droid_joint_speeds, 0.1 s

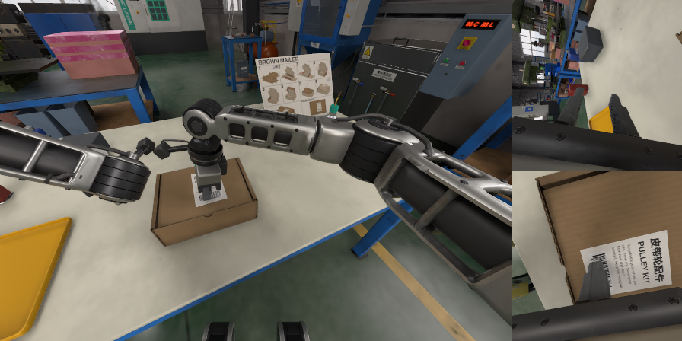R joints 83 -3 -84 77 86 -85 -31, 404 127 100, -5 17 -98, 94 34 1, 0. L joints 125 44 -147 134 46 -105 55, 409 365 175, 50 77 -40, -22 -34 -91, 40. Torso joints 336. Base. Head 0 43. Camera 122 -1 449, 73 0 -68, 0 -100 0

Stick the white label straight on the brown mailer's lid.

[0.20, 0.10, 0.19, 0.20, 0.14, -0.21, 0.11, 1.00, 0.02, -0.01, 0.01, 0.05, 0.02, -0.04, 0.03, 0.63, 0.000, 0.000, 0.000, 0.00, 0.00, 0.00]
